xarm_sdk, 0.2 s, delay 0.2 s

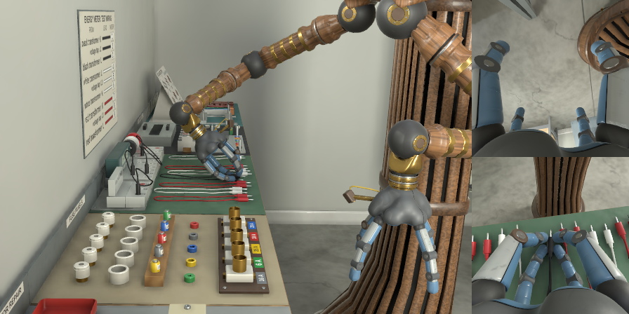R 490 -156 30, -68 9 -73, 61 63 -48, 22, tips 0 -20 179, 20 0 179, 0 21 179, -21 0 179. L 158 598 51, 0 0 -100, 45 -89 0, 195, tips 0 110 179, 110 0 179, 0 -110 179, -110 0 179. Base. Camera 550 1700 576, -3 -97 -25, -100 3 3
right.set_servo_cartesian([489.5, -156.4, 30.3, -146.5, -28.9, 118.3])
right.set_gripper_position(95)
right.move_thumb(0.0, -20.3, 178.8)
right.move_index(20.2, 0.0, 178.9)
right.move_middle(0.2, 21.2, 179.0)
right.move_ring(-21.3, 0.0, 179.4)
left.set_servo_cartesian([157.7, 597.7, 50.8, 179.8, -0.1, 26.8])
left.set_gripper_position(850)
left.move_thumb(0.0, 109.8, 178.8)
left.move_index(109.8, 0.0, 178.8)
left.move_middle(0.0, -109.8, 178.8)
left.move_ring(-109.8, 0.0, 178.8)
base.move(0.0, 0.0, 0.0)

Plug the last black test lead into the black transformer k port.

right.set_servo_cartesian([489.9, -156.3, 28.9, -146.5, -28.9, 118.3])
right.set_gripper_position(82)
right.move_thumb(0.0, -18.9, 179.4)
right.move_index(19.1, -0.2, 179.4)
right.move_middle(-0.8, 19.2, 179.0)
right.move_ring(-18.4, 1.4, 179.5)
left.set_servo_cartesian([157.7, 597.5, 51.0, 179.8, -0.1, 26.8])
